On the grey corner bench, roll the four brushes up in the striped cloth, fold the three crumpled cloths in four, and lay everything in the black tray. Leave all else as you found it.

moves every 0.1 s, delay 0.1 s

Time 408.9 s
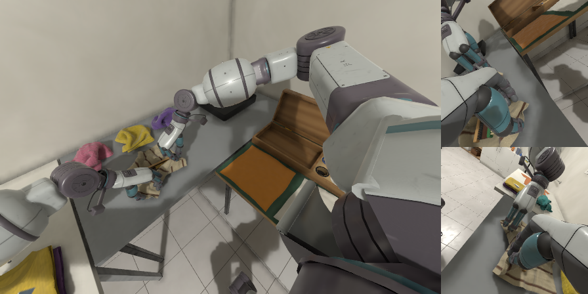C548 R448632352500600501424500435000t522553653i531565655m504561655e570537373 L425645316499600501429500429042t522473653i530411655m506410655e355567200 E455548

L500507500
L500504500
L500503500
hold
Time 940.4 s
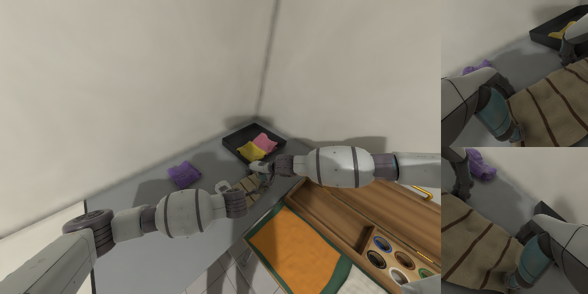C542 R547675372505600505439499579064t521514653i530598654m506598654e646565297 L506675343513599511554502416069t521487653i530398655m506396654e401623287 E490542

Rt500505500i500495500m500495500 Lt500496500i500505500m500505500
Rt501505500i500495500m500495500 L501501500t500496500i500505500m500505500
Rt501505500i500495500m500495500 Lt500496500i500505500m500505500
R501502500t501505500i500495500m500495500 Lt500496500i500505500m500505500
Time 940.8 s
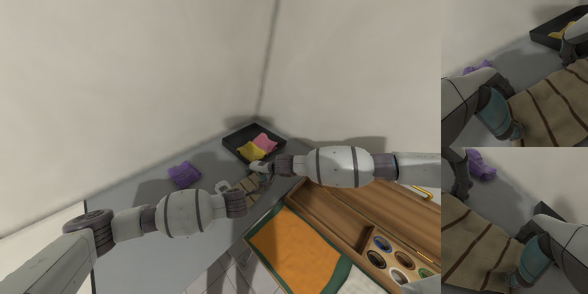C542 R547675372505600505439499579057t521516653i530594654m506593654e646565297 L506675343513599511554502416062t522483653i530402655m506399654e402623287 E490542

Rt501505500i500495500m500495500 Lt500496500i500506500m500505500
Rt500505500i500495500m500495500 Lt500496500i500506500m500505500
Rt500505500i500495500m500495500 L500502500t500496500i500506500m500505500
Rt500505500i500495500m500495500 Lt500496500i500506500m500505500
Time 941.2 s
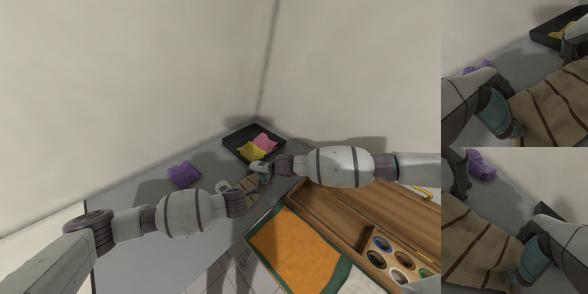C542 R547675372505600505439499579048t521519653i529590655m506586654e646565297 L506674343514599510554502416054t522480653i530408655m506404654e401623287 E490542

Rt501506500i500494500m500495500 Lt499495500i500507500m500505500
Rt501506500i500494500m500495500 Li500507499m500505500
R501502500t501506500i500494500m500495500 Lt499494499i500508499m500505500
Rt501506500i500493500m500495500 L500501500i500507499m499505500
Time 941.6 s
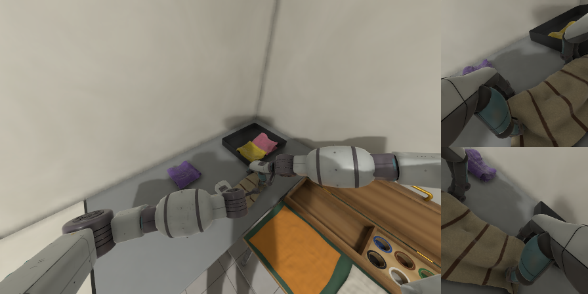C542 R547675372505600505439499579038t521524653i529585655m506580654e646565297 L506675343514599510554501416045t522478654i530414655m506410654e401623287 E490542

Rt500506500i500493499m500495500 Lt500494500i500506500
Rt500506500i501492499m500495500 Li500506500m500504500
Rt500506500i501493500m500495500 L501502501t500495500i500506499m500504500
R500502500t500507500i500495500m500495500 Lt500493499i500508499m500504500
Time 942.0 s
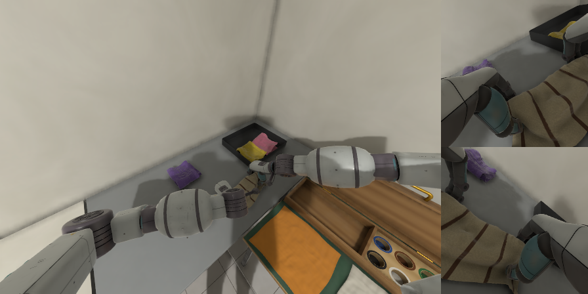C542 R547675372505600505439499579026t521529654i530577655m506573654e646565297 L506674343514599510554501416037t522474654i529419655m506415654e401623287 E490542

Rt500508500i500494500m500495500 L501501500t500498499i500503499m500504500
Rt501508499i500493499m500495500 L500501500m500504500
Rt501509499i500492499m500495500 Lt499499500m500504500
Rt501504499i500492499m500495500 L500502501t499499500m500504500
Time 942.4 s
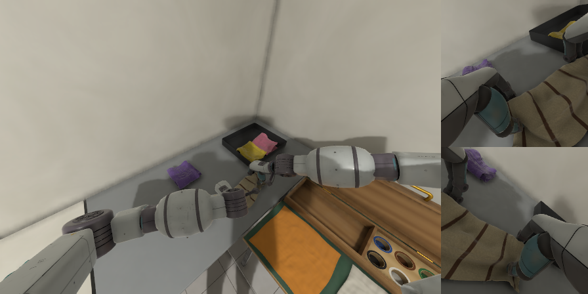C542 R547675372505600505439499579015t521534654i530573655m506567655e646565297 L506675343514598510554501416032t522473653i529421655m506420654e401623287 E490542

Ri500496499m500495500 L501502500m500504501
R500502500t502514497i499490496m500497498 Li500501500m500504501
Rt503526493i499483493m500494496 Lm500504500
R500502500t504532489i499479491m501493495 L500502500m500505500
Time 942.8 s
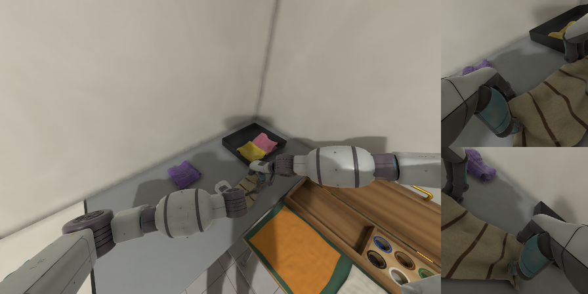C542 R547675372505600505439499579008t520537653i530569655m506561654e646565297 L506674343514598510554501416030t522473653i529420655m506425654e401623287 E490542

Lm500505500
Rt504525490i499482492m501494497 L500501500m500504500
R500502499m500493497 Lm500505500
Ri498481492 Lm500505500
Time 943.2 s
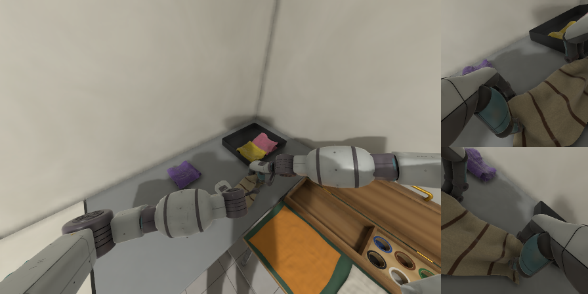C542 R547675372505600505439499579000t521545652i531566654m507560653e646565297 L506674343514599510554501416028t521474653i529420655m506431654e401623287 E490542

Rt503525490 Lm500505500
R500502500m500493496 L501502501m500505500
Rt503526490i498481492m501492496 Lt500495500i500503499m500499500
Lt501483497i500510497m500502498
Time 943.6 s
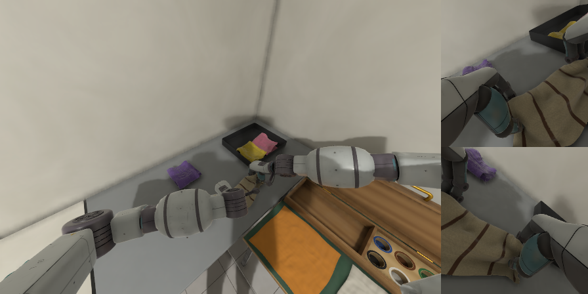C542 R547675372505600505439499579000t521545652i531565654m506560653e646565297 L506674343514599510554501416025t521474653i529420655m506437654e401623287 E490542

Lt503472494i500517495m501506497
Rm500492496 L500501500t503468491i500521493m501509496
Lt503471491
Lt504475492i499519493m500507497
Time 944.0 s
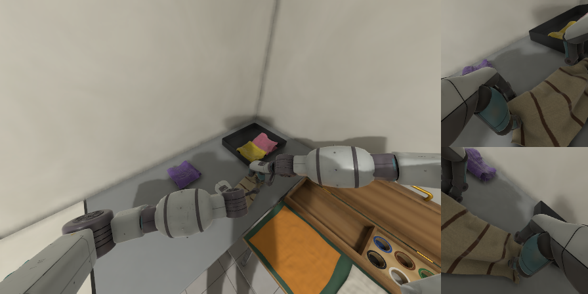C542 R547675372505600505439499579000t522546652i535563654m507560653e646565297 L506674343514599510554501416009t520463652i530425654m506441652e401623287 E490542

Rt503526490 Li499517494
Lt504478493i500518494m501507498
Rm501492496 Li500518494
Lt505476492i500518493m501507497
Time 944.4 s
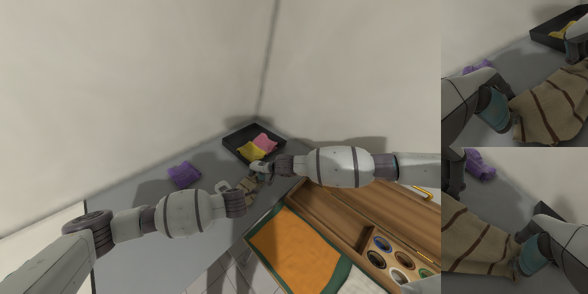C542 R547675372505600505439499579000t522546652i535562654m506559653e646565297 L506675343514599510554501416002t520458651i530430654m507442653e401623287 E490542

R499503499 Li499518493
hold
Lt504475491i500518493
R500502499
hold
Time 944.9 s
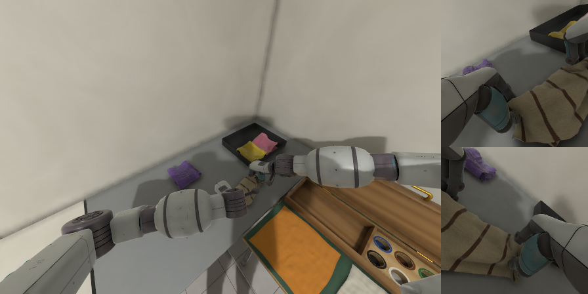C542 R547675373505600505439499579000t522546652i535562654m506559653e646565297 L506675343514599510554501416001t520458652i529432654m507442653e401623287 E490542

Li498517493
hold
Lt504475491
Li500517493
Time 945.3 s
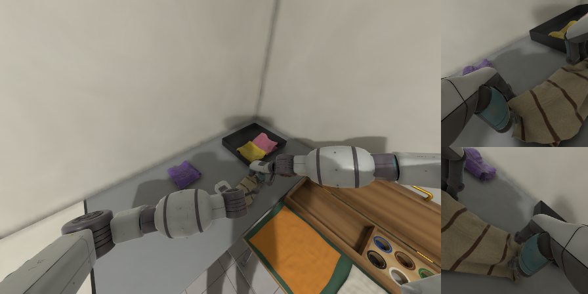C542 R547675372505600505439499579000t522546652i535562654m506559653e646565297 L506675343514599510554501416000t520457652i530433654m507442653e401623287 E490542

hold
hold
hold
hold
R499503499
hold
R499502499
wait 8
R499501499 L502500501
R499499499 L502498501
R499496499 L502496501
R499494499 L502494501
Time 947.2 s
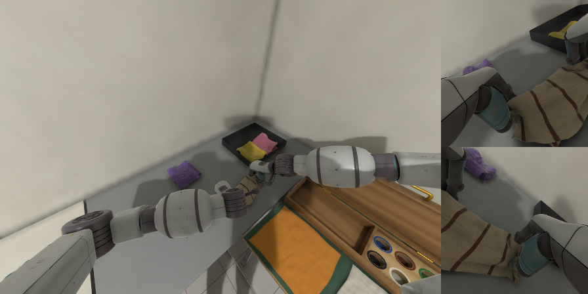C542 R547675372505600505439499579000t522546652i535562654m506559653e646565297 L506674343514599510554501416000t520457652i530433654m507442654e401623287 E490542

R499493499 L501492501t504475491
R498492499 L501492501
R498492499 L501492501
R499492500 L501492500
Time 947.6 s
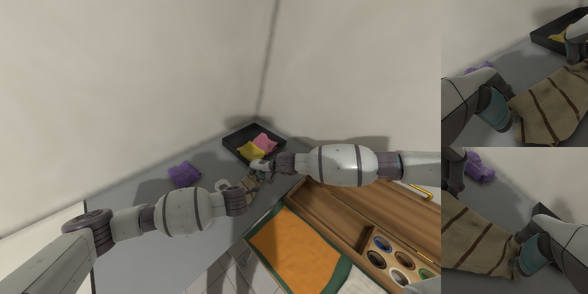C542 R547671372505600505439499579000t522546652i535562654m507559653e647563296 L506671343514599510554501416000t520457652i530434654m507442654e401622287 E490542

R499491500t503526490 L501492500
R499491499 L501492501
R500492499 L501491501e499495504
R500492500 L501491501
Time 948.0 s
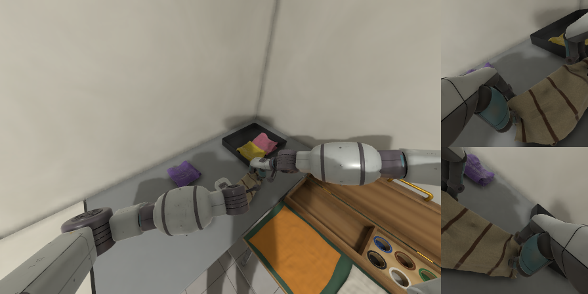C542 R547668372505600505439499579000t522546652i535562654m507560653e648562296 L506668343514599510554501416000t520457652i530435653m507442654e401622288 E490542

R499492500 L501491501
R499493499 L501492500
R499493499 L501492501
R499493500 L501493501
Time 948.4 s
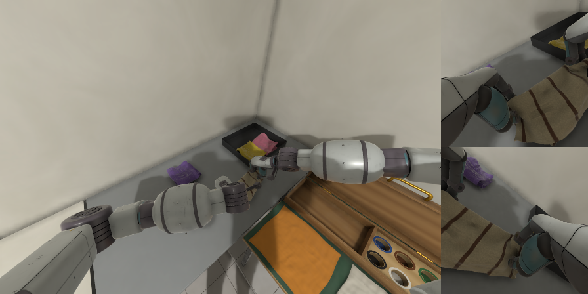C542 R547665372505600505439499579000t522546652i535562654m507560653e649561295 L506665343514599510554501416000t520457652i530435653m507442654e401621289 E490542

R499495500 L501495501
R499496500 L501496501
hold
hold
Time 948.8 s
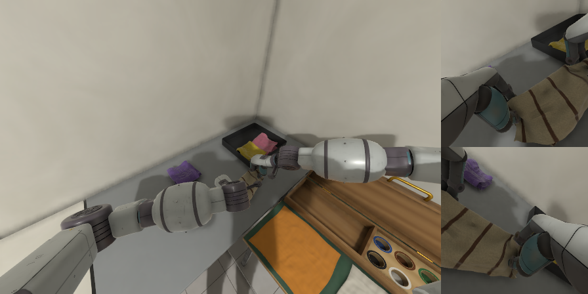C542 R547663372505600505439499579000t522546652i535562654m507560653e649560294 L506663343514599510554501416000t520457652i530435653m507442654e401620290 E490542

R499500499
hold
hold
L501500500500500499500
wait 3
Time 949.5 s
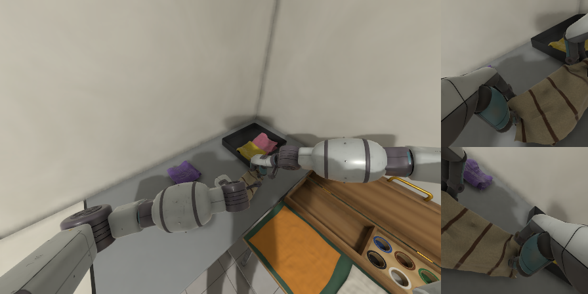C542 R547663372505600505439499579000t522546652i535562654m507560653e649560294 L506663343514598510554501416000t520457652i530435653m507442654e401620289 E490542

R499496500 L501495501
R499492500 L500491501
R500487500501499500500 L500487501501500500500t504477492i499514494m500507496e499494505
R500485500 L500485500501500499500t503482494i499511495m499505497e499493506
R501483502 L500483501501500499500t503486496i499508497m499504498
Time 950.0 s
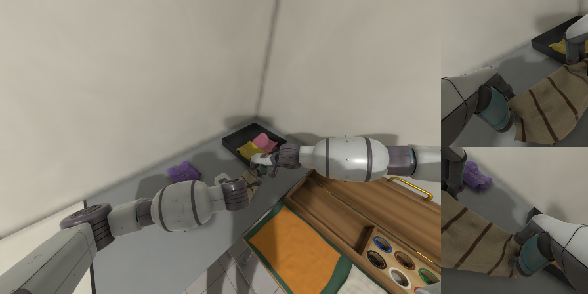C542 R547661372505600505439499579000t522546652i535562654m507560653e650559294 L506660343514598510554501416000t520457652i530435653m507442654e401619290 E490542

R501485503501500499500i493483493 L500484502t502491498i499505498m500502499
R502487504e502492499 L500485502501500500500t502495500i500502500m501500500
R502488505501500500500i497481492e501493499 L500487503t502497500i500501500
R502487508502500500500t504527490i503478491e501494499 L500488505501500499500
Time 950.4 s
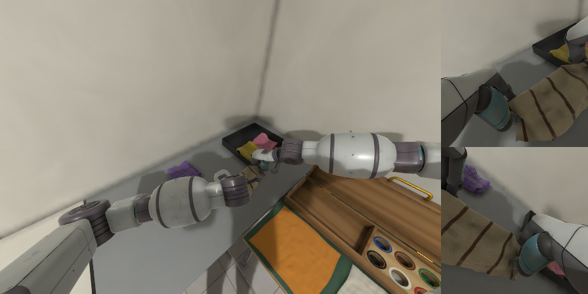C542 R548654373506600507439498579000t520546652i526565655m506559653e651556293 L506654344515598512554502416000t520457652i530434654m506441654e400617292 E490542

R502488509 L501488508501500499500t501497499i500503499m499501500
R502489511501501500500t504528489 L502490511502500500500
R502489514501501500500 L503489515502501500500
R502491516502501500500 L503490515
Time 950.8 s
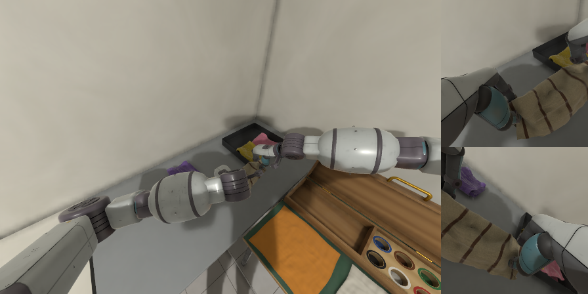C542 R549649378506599509439497579000t521546653i527565655m506560654e651554293 L506649347516598514554503416000t522457652i530435654m506441654e401615294 E490542

R501492516 L503492515501501499500
R501494515501500500500 L503494515502500499500e502494507
R502495515502500499500 L503495515502500500500
R503497514 L503496515502501500500
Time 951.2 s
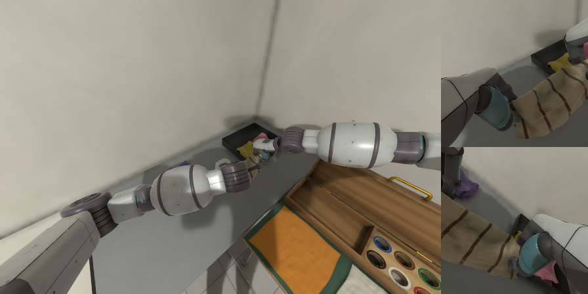C542 R549646384506599510440495580000t521546653i527565655m506560654e650554295 L508646354517597515553504415000t522457652i530435654m506441654e402613297 E490542

R503498514501501500500 L503498514
R502498514501501500500 L502499513
R502498514 L502499513501500499500
R502498514502500499500e495497507 L502499514
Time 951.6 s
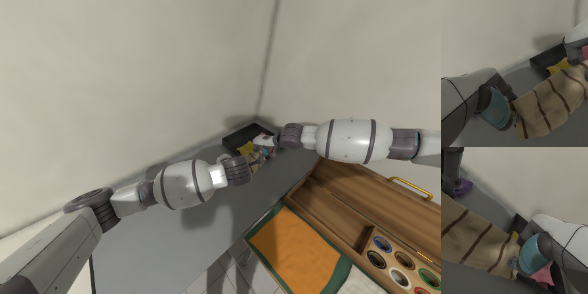C542 R550645390507599512440494580000t521546653i527565655m506560654e648554297 L509644360517597517552506415000t522457652i530435654m506441654e404611299 E490542

R502499514 L503498515
R503499515501501500500 L503498515501500500500t500496499e503494506
R503499515501501500500 L503499514502501500500t501495499i499503499m501501499
R502499515 L503499515t501494499
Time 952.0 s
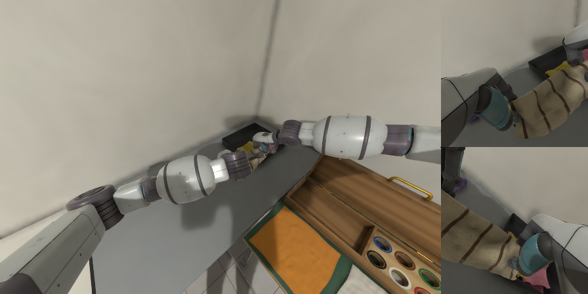C542 R552644397508599514441493580000t521546653i527565655m506560654e646553300 L510644366517597518552506415000t522457652i530435654m506441654e405610300 E490542

R502499515501500499500 L503500515t501494498i500504498
R503499515502500500500 L503499515501500499500t501493498i500505498m500503499
R503500515 L503499515
R503500516501501500500 L503499515501500500500e504495505
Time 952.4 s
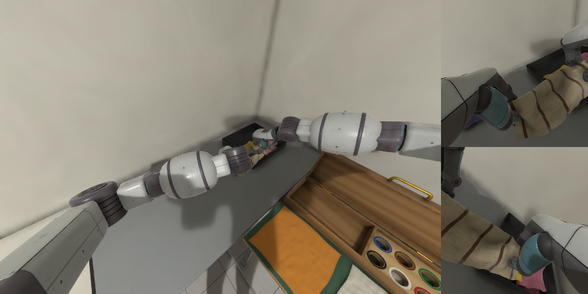C542 R553644404508598516441492580000t521546653i527565655m506560654e644553303 L512644373518597519551507415000t522456652i530435654m506441654e408608302 E490542

R503498516501501499500 L503499516t501492497i500505498m500503498e504494506
R503499514 L502499514501501500500t501491497i500506498e504496504
R502500512501500500500 L502500511t501490497e503498503
R501499509 L502499509501500499500t501489497i499507497e502498502
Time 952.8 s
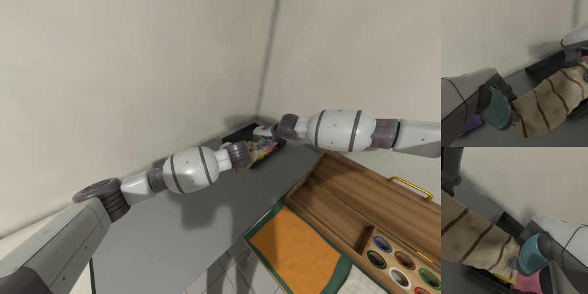C542 R554644410509598516441492581000t521546653i527565655m506560654e641553305 L513643379518596519551508414000t522456652i530435654m506441654e410606304 E490542

R501500506501500500500 L501500506m501504498
L500500503501500500500t501488496i499508497
L500500501t502487496
Lt502486495i500509496m500505497
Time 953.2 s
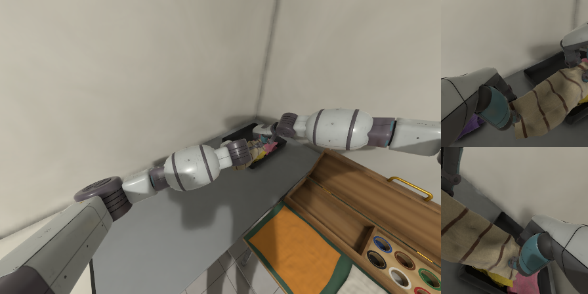C542 R554644413508598517441491581000t521546653i527565655m506560654e641553306 L513643382518596520551508414000t522455652i529435654m506441654e410606305 E490542

Lt502485495i500510496
Lt502484495
Lt502483494i500511495m501505497
Lm501506497
Lt502482494i499512495
R500500501 L500500501t502481493m500507496
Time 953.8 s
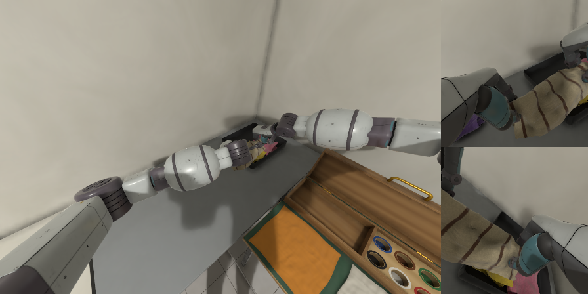C542 R554644413509598517441491581000t521546653i527565655m506560654e641553306 L513643382518596521551509414000t522455652i531436654m506441654e410606305 E490542

R501500504 L501500504t502480492i499513494
R502500508 L502500508t502479492i499514494
R503499514501501499500 L503500513501500500500t503478492m501507496
R504500518 L504499517t503478491i499515493
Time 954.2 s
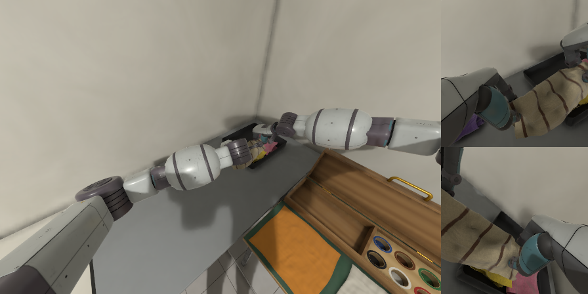C542 R555644415509598517441491581000t521546653i527565655m506560654e640553307 L514644384518596521551509414000t522454652i530435654m505442653e411606305 E490542

R504500519502501500500e492498509 L504499519502500500500t503477491i499516493
R504500519502501500500 L504499520t503476491m501508496
R504500519502501499500 L504500519502501500500e507494506
R504500519502501499500 L504500519i501517493m502507496e507493506
